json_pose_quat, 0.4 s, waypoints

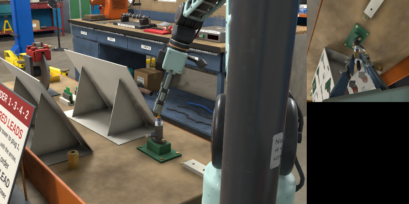R 600 -254 164, 19 23 -95, -79 62 -1, 22. Base. Camera -282 386 535, 78 -54 -32, -57 -82 0
{"arm": {"position": [0.600, -0.254, 0.164], "rotation": [0.138, -0.433, 0.888, 0.064], "gripper": 0.022}, "base": [0.000, 0.000, 0.000]}

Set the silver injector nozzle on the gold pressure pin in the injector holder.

{"arm": {"position": [0.600, -0.253, 0.151], "gripper": 0.000}}
